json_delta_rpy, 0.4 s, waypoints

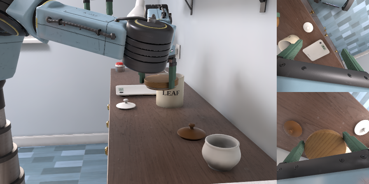R 385 -376 944, 4 1 -100, 0 100 1, 107. L 415 -74 1143, 0 0 -100, 0 100 0, 110. Camera -302 -869 1147, 74 61 -27, 64 -77 0

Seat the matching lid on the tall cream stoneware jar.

{"right": {"position": {"x": 128.6, "y": 57.0, "z": 29.7}, "rotation": {"roll": -0.3, "pitch": -2.3, "yaw": 0.3}, "grip": 0.82}, "left": {"position": {"x": -0.1, "y": 0.1, "z": 0.2}}}
